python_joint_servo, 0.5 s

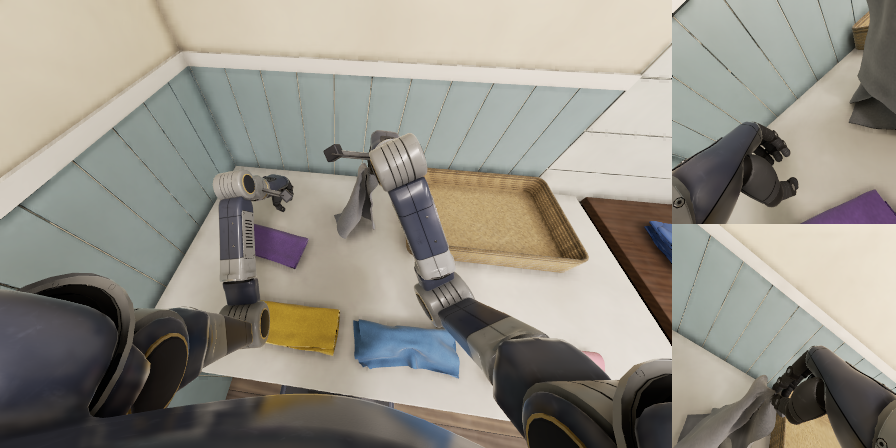R joints -9 43 -26 104 -12 -94 32, 556 -22 287, 34 3 -94, 94 -1 34, 0, tips 16 33 124, 23 48 125, 5 49 125, -12 47 122, -28 49 109. L joints 6 22 7 97 14 -79 -19, 549 237 110, 8 -5 -100, -99 15 -9, 32, tips 15 -23 124, 21 -70 125, 4 -70 125, -12 -71 122, -28 -73 109. Torso joints 612. Base. Head 8 55. Camera 105 11 662, 57 8 -82, 14 -99 0
right.servo_j([-0.160, 0.754, -0.456, 1.808, -0.209, -1.642, 0.558])
right.gripper.move(0.000)
right.move_thumb(0.016, 0.033, 0.124)
right.move_index(0.023, 0.048, 0.125)
right.move_middle(0.005, 0.049, 0.125)
right.move_ring(-0.012, 0.047, 0.122)
right.move_little(-0.028, 0.049, 0.109)
left.servo_j([0.105, 0.380, 0.116, 1.691, 0.236, -1.383, -0.328])
left.gripper.move(0.032)
left.move_thumb(0.015, -0.023, 0.124)
left.move_index(0.021, -0.070, 0.125)
left.move_middle(0.004, -0.070, 0.125)
left.move_ring(-0.012, -0.071, 0.122)
left.move_little(-0.028, -0.073, 0.109)
torso.move(0.612)
base.move(0.000, 0.000, 0.000)
head.move(0.139, 0.958)

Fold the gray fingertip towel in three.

right.move_thumb(0.016, 0.048, 0.119)
right.move_index(0.020, 0.039, 0.121)
right.move_middle(0.004, 0.045, 0.123)
left.servo_j([0.104, 0.380, 0.116, 1.690, 0.235, -1.383, -0.328])
left.move_little(-0.028, -0.074, 0.109)
head.move(0.139, 0.957)
